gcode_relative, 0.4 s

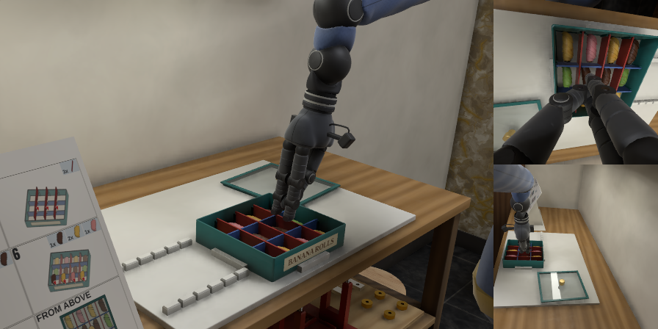R 614 -125 84, 6 17 -98, 0 99 17, 0, tips 0 23 173, 15 27 192, -15 27 191. Base. Camera -30 718 533, 63 -69 -34, -72 -69 5

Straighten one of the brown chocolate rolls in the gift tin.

G91 G1 X-0.9 Y-5.7 Z-18.5 A-0.3 B-3.2 C0.0 S0.0
M100 (thumb) 0.0 1.0 -4.2
M100 (index) 0.0 1.0 -0.1
